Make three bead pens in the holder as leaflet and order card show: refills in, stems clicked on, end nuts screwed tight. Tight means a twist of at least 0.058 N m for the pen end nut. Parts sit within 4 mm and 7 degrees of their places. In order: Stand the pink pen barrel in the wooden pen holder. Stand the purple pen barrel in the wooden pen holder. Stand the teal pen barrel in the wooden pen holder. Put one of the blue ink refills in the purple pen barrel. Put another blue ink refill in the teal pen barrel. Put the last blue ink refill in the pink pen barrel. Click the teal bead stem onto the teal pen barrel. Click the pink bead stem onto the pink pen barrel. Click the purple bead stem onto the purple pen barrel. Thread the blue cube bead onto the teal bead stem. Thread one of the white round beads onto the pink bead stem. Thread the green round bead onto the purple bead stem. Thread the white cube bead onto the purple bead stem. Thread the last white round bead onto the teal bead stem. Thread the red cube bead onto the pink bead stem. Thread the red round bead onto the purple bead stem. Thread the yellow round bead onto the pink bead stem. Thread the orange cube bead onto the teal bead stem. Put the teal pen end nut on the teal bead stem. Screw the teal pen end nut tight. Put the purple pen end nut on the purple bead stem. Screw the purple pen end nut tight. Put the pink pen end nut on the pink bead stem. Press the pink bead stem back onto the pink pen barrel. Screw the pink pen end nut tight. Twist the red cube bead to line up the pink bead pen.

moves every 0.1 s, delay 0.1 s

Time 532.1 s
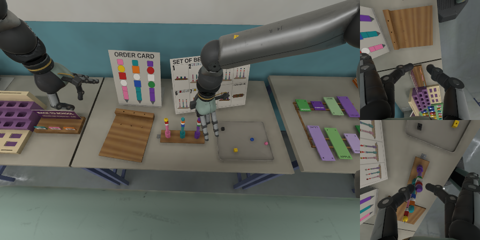C559 R521641337500600501547501412023t500479645i523596635m500520646r477597634e583531316 L409608332500600500467500406027t500523644i523400631m500478646r477398629e367524275 E502559

R501499499501450501500r500507494e490486499
R501499499500450500500i500504496r500504496
R500498499500449500500i500503497
R501498500500451501500i500504497r500501499
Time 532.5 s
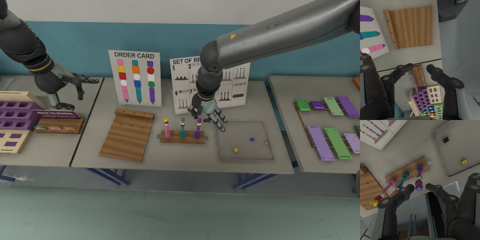C559 R521641337500600500595500469023t500479645i523599632m500520646r477601630e579525316 L409608332500600500467500406027t500523644i523400631m500478646r477398629e367524275 E502559

R501499499500458501500i500503498e501500500
R501499499501466501500i500503497
R502499499501481501500
R501499499500494500500i500502498
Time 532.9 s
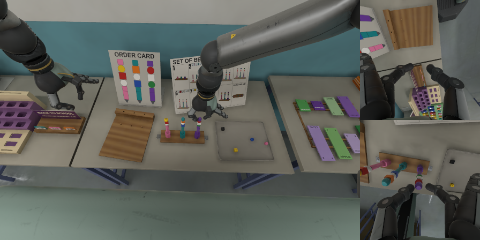C559 R521641338500600501597500526023t500479645i523601631m500520646r477603629e578523315 L409608332500600500467500406027t500523644i523400631m500478646r477398629e367524275 E502559

hold
hold
Rt500502500i500502498m500499500
R500500500t500505500i500502498m500495500
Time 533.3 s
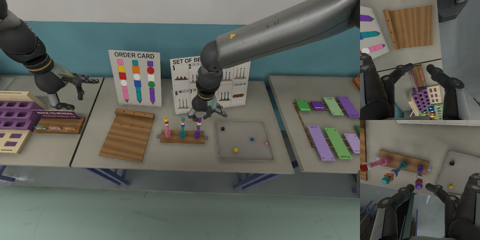C559 R521641337500600500596500528023t500479645i523601631m500520646r477603629e577523315 L409608332500600500467500406027t500523644i523400631m500478646r477398629e367524275 E502559

Rt500505500
Rt500505500m500495500
Rt500505500m500495500
Rt500502499m500498499
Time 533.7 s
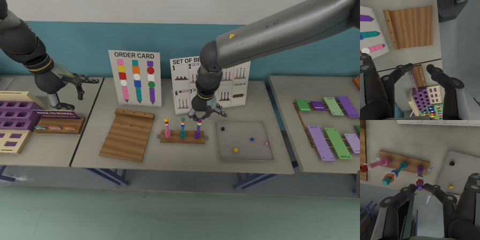C559 R521641338500600500596500528014t500483645i523600632m500515647r477603629e577523315 L409608332500600500467500406027t500523644i523400631m500478646r477398629e367524275 E502559

Rt500503499i500500499m500495498r500496503
Ri500499501r500494505
Rt500504499i500498501m500494498r500494505
Ri500499500r500494504
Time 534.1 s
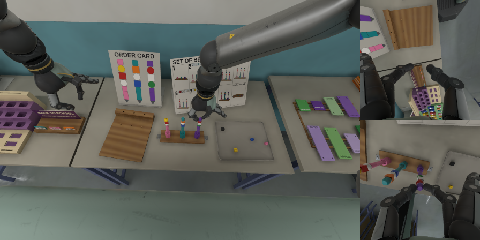C559 R521641338500600500596500528012t500484645i523597634m500514646r477598633e577523315 L409608332500600500467500406027t500523644i523400631m500478646r477398629e367524275 E502559

Rt500505498m500493498r500495504
Rt500509497i500494504m500487495r500494504
R501500498500501500500t500513495m500481492r500494504
R502500498500507500500i500493504r500493504
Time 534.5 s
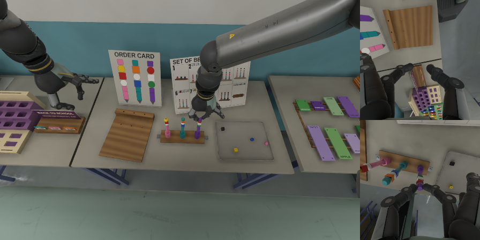C559 R521641338500600500596500527010t500485645i523594636m500514646r477592638e577523315 L409608332500600500467500406027t500523644i523400631m500478646r477398629e367524275 E502559

R503501498500514500500i500493504m500481492r500493504
R503501498500517500500i500493504r500493504
R502501498500516500500t500512495r500493504
R502501499500510500500i500495503r500494503
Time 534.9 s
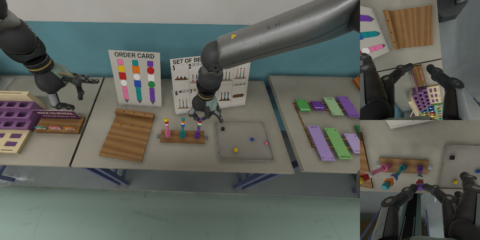C559 R521641337500600500600500508010t500486645i523585641m500513646r477583642e579524316 L409608332500600500467500406027t500523644i523400631m500478646r477398629e367524275 E502559

Ri500495503
R501501499
Ri500496502r500498501
hold
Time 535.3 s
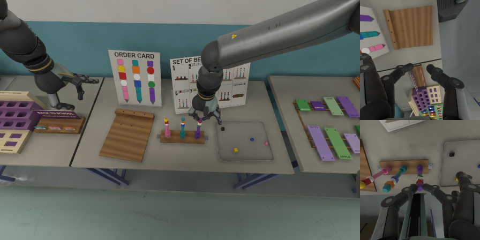C559 R521641338500600500600500502010t500486645i523580644m500513646r477579645e579525316 L409608332500600500467500406027t500523644i523400631m500478646r477398629e367524275 E502559

hold
R501501499500504500500
R501501498500508500500
R501501498500510500500
R501501498500511500500
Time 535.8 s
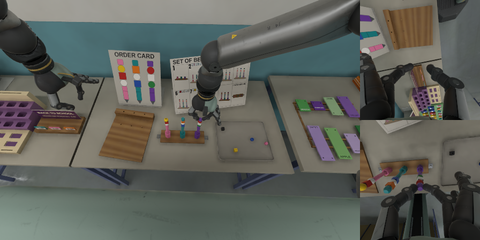C559 R521641338500600500600500498010t500486645i523578645m500513646r477577645e579526316 L409608332500600500467500406027t500523644i523400631m500478646r477398629e367524275 E502559

R502501499500511499500
R502501499500510499500
R501501498500510500500
R501501498500511500500
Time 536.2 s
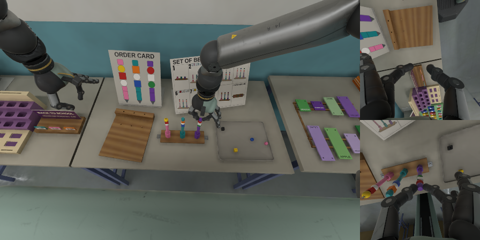C559 R521641338500600500598500480010t500486645i523578645m500513646r477577645e580527316 L409608332500600500467500406027t500523644i523400631m500478646r477398629e367524275 E502559

R502501498500511500500
R502501498500510500500
R502501498500510500500
R501501498500510500500
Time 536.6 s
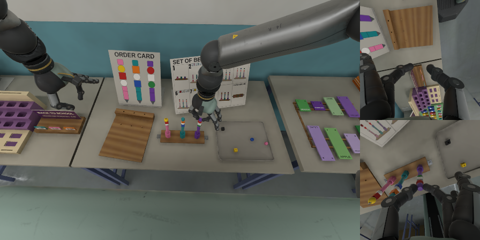C559 R521641337500600501594500465010t500486645i523578645m500513646r477577645e581528316 L409608332500600500467500406027t500523644i523400631m500478646r477398629e367524275 E502559

R501501498500508500500
R502501499500505500500
R502501499500504500500
R501499499500499500500
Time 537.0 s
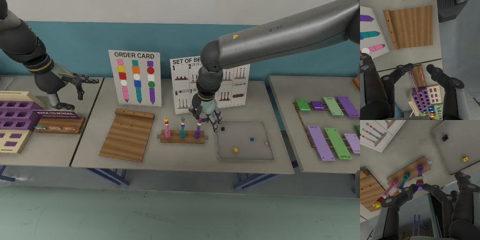C559 R521641337499600501589501455010t500486645i523578645m500513646r477577645e582529316 L409608332500600500467500406027t500523644i523400631m500478646r477398629e367524275 E502559

hold
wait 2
R501500498
Rt500507497m500489496
Rt500501500m500499500
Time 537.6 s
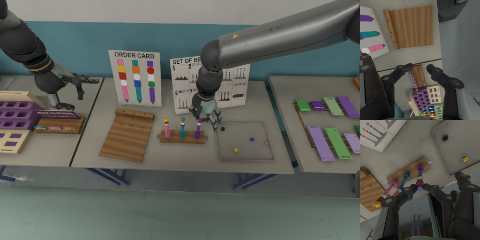C559 R521641337500600501589501455010t500486645i523578645m500513646r477577645e582529316 L409608332500600500467500406027t500523644i523400631m500478646r477398629e367524275 E502559

Rt500499500m500501500
hold
Rt500499500m500500499
Rm500501500
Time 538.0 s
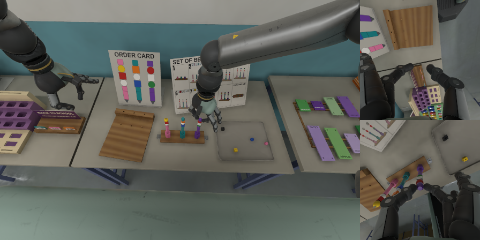C559 R521641337500600501589501455013t500484645i523578645m500515647r477577645e582529316 L409608332500600500467500406027t500523644i523400631m500478646r477398629e367524275 E502559

Rt500496500m500504500
Rt500491499i500512494m500508500r500512494
Rt500490499i500517491r500516491
Rt500494500i500516490r500519488
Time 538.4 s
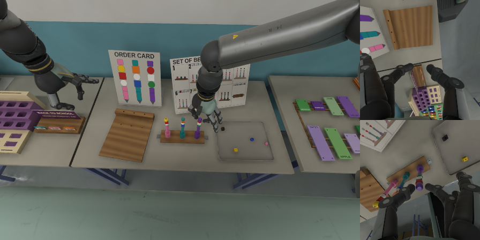C559 R521641337500600501589501455024t500479645i523585642m500520646r477584643e582529316 L409608332500600500467500406027t500523644i523400631m500478646r477398629e367524275 E502559

Ri500511492r500513491
Ri500508493r500509493
R501502499500499500500i500506495r500505496
R501509499500496500500r500503497
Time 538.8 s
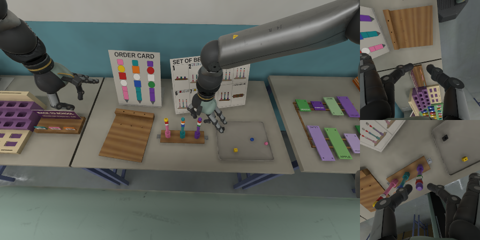C559 R521641337500600501590501455031t500474645i523599632m500523646r477600632e582529316 L409608332500600500467500406027t500523644i523400631m500478646r477398629e367524275 E502559

R502514499500495500500t500501500i500502498
R502514499500495500500r500501499
R501512498500496500500r500504497
R501509498500496500500
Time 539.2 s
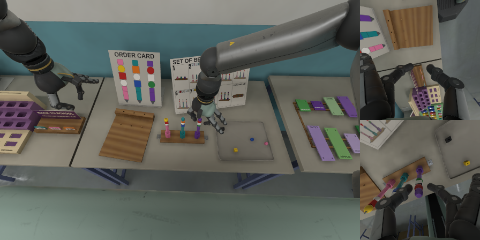C559 R521646337500600500592500461031t500475645i523602630m500523646r477600632e580532317 L409608332500600500467500406027t500523644i523400631m500478646r477398629e367524275 E502559

R502506499r500502498
hold
hold
hold
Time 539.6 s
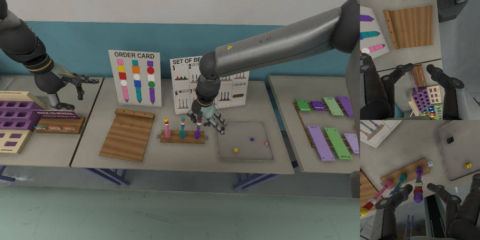C559 R521649337500600500593500464030t500475645i523602629m500523646r477603629e580534317 L409608332500600500467500406027t500523644i523400631m500478646r477398629e367524275 E502559

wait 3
R500499499500498500500t500504500m500497500
R499499499500496500500t500502499r500499501
R500499499t500506498i500497503m500491497r500496503
Rt500502500i500501500m500498500r500499500
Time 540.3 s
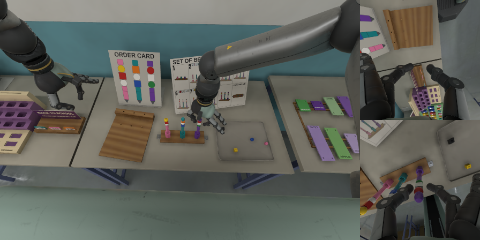C559 R521649337500600500594500467026t500477645i523602629m500521646r477603629e579534318 L409608332500600500467500406027t500523644i523400631m500478646r477398629e367524275 E502559

Rt500502500i500500501m500497500r500501500
Rt500506499i500497502m500492498r500498502
Rt500501501i500500499m500499501r500502499
Rt500503501i500502498m500498501
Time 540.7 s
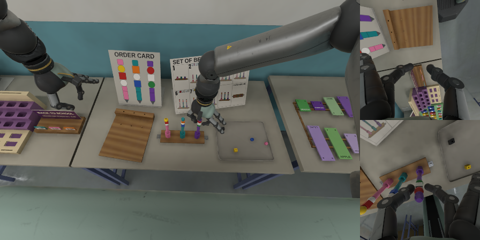C559 R521649337500600500595500468017t500480644i523601631m500516645r477601630e579534318 L409608332500600500467500406027t500523644i523400631m500478646r477398629e367524275 E502559

Rt500499501i500502498m500501501r500501499
Rt500502499i500499502m500497499r500498502
Rt500503499i500497503m500496499r500497503
Ri500496504r500495504
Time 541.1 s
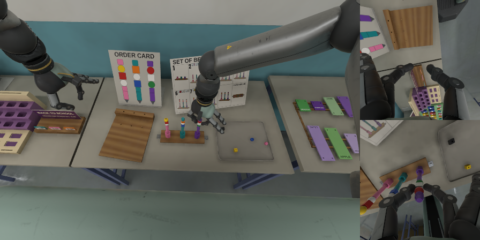C559 R521649337500600500595500468014t500482645i523601630m500514646r477602630e579534318 L409608332500600500467500406027t500523644i523400631m500478646r477398629e367524275 E502559

Ri500494505r500497503
Ri500496503r500497502
R501499499500499500500i500499501r500497502
R501499499500495500500i500499501
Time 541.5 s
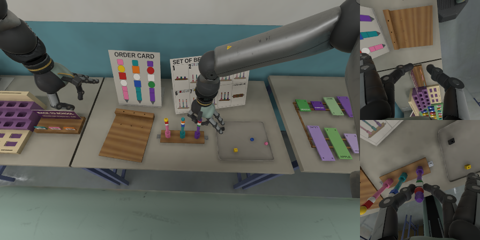C559 R521649337500600500595500468013t500483644i523596635m500514646r477598634e579534318 L409608332500600500467500406027t500523644i523400631m500478646r477398629e367524275 E502559

R501499499500490500500r500497502
R500499499500487501500i500500499
R500499499500485501500
R501499499501485500500
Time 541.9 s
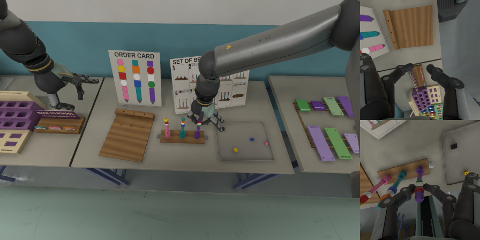C559 R521649337500600500598500480013t500483644i523596635m500514646r477594636e579533318 L409608332500600500467500406027t500523644i523400631m500478646r477398629e367524275 E502559

R501499499501487500500
R501499499500492500500
hold
hold
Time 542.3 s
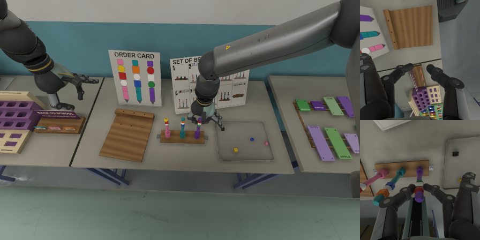C559 R521649337500600500600500499013t500483644i523593637m500514646r477593636e578532317 L409608332500600500467500406027t500523644i523400631m500478646r477398629e367524275 E502559

Rt500501500i500504497m500498499
Ri500501499m500499500
Rt500499500i500501500m500501500
hold
Rt500499500i500501499m500501500
Rt500499500i500499501m500501500
Rt500497500i500497502m500503500
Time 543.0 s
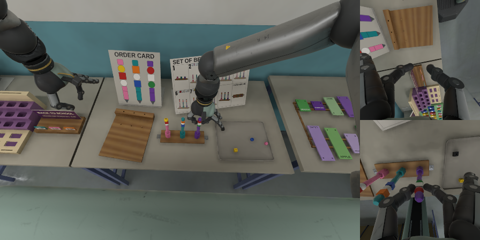C559 R521649338500600500600500499016t500481645i523593637m500515646r477593636e578532317 L409608332500600500467500406027t500523644i523400631m500478646r477398629e367524275 E502559

Rt500494500i500503498m500507500r500503498
Rt500495500i500507494m500507500r500506496
Ri500509493r500507495
Ri500504496r500505496
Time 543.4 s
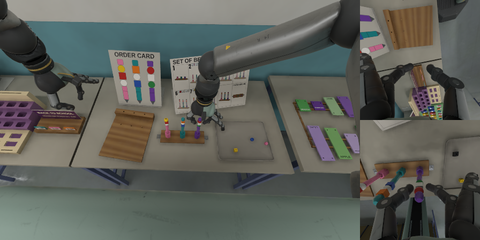C559 R521649338500600500600500499025t500477645i523595636m500520646r477597634e578532317 L409608332500600500467500406027t500523644i523400631m500478646r477398629e367524275 E502559

Ri500504497r500503497
R501498499i500504496
R501492499i500504497r500502498
R501483499r500502498
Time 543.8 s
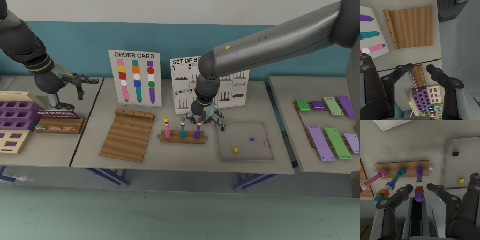C559 R521649338500600500600500499029t500476645i523600632m500523646r477600631e578531317 L409608332500600500467500406027t500523644i523400631m500478646r477398629e367524275 E502559

R500471498500500501500
R504463499500502501500r500504496e510475491
R521470500497510504500r500504496e528483487
R540484501493519507500r500503497e548498483
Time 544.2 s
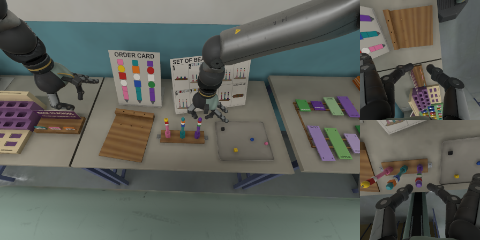C559 R521638337500600500600500497029t500476645i523602629m500523646r477599632e581524315 L409608332500600500467500406027t500523644i523400631m500478646r477398629e367524274 E502559

R554504501490523509500
R559520500489523508500e557532480
R558529498490522505500r500503498e547537481
R556532497491523503500e537535481
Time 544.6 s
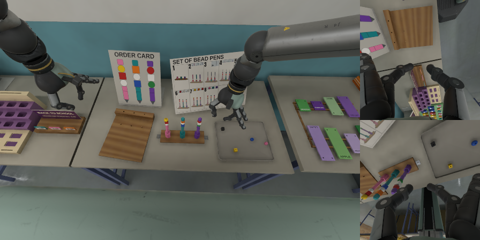C559 R544640338485598488592509462029t500476645i523602629m500523646r477599632e604529306 L409608332500600500467500406027t500523644i523400631m500478646r477398629e366524275 E502559

R555532494493526499500r500504497e531534480
R553531492495527496500r500502498e527526480
R554530491497528493500
R555529489498530491500r500501499e523520479
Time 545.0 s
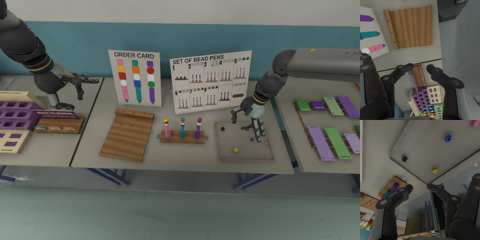C559 R568654337481597485570503429029t500476645i523602629m500523646r477601630e619543297 L409608332500600500467500406027t500523644i523400631m500478646r477398629e367524274 E502559

R555527488500531490500e523521475
R554525487502530489500r500503497
R550522487503528489500
R544519487504525490500
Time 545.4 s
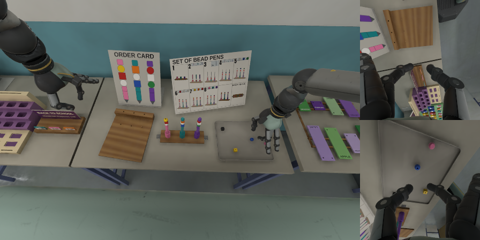C559 R591666333490599493531496405029t500476645i523602629m500523646r477601631e629551286 L409608332500600500467500406027t500523644i523400631m500478646r477398629e366524275 E502559

R536516489504521492500
R529515491503517494500
R519515494502511496500
R510515497501506498500
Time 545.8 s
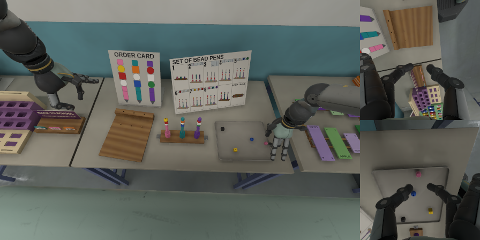C559 R607673329499600499501499400029t500476645i523602629m500523646r477600631e635554278 L409608332500600500467500406027t500523644i523400631m500478646r477398629e366524275 E502559

R503508499
R500502499
hold
hold
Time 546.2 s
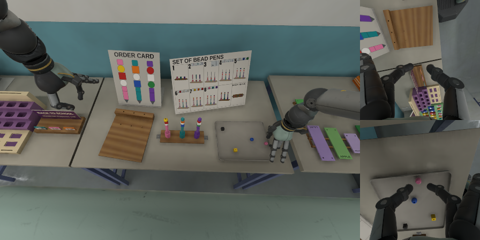C559 R608677329500600500497500400029t500476645i523602629m500523646r477600631e635556277 L409608332500600500467500406027t500523644i523400631m500478646r477398629e366524275 E502559

hold
hold
R499499499
R498499500
hold
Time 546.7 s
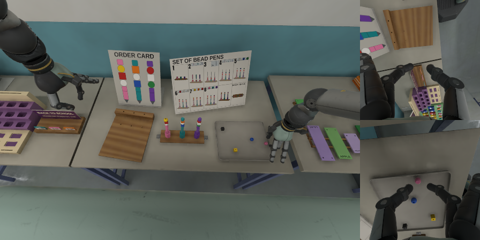C559 R608677329500600500497500400029t500476645i523602629m500523646r477600631e635556277 L409608332500600500467500406027t500523644i523400631m500478646r477398629e366524275 E502559

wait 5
R500500499
R501502499
R501504500
R501505500
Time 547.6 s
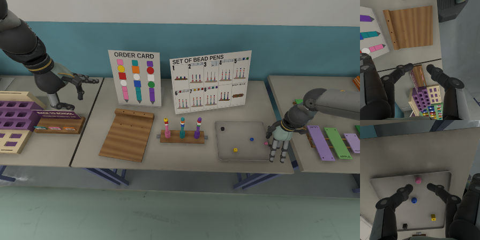C559 R608677329500600500497500400029t500476645i523602629m500523646r477600631e634556278 L409608332500600500467500406027t500523644i523400631m500478646r477398629e366524275 E502559

R501505500
R500505500
R500505500
R500504500
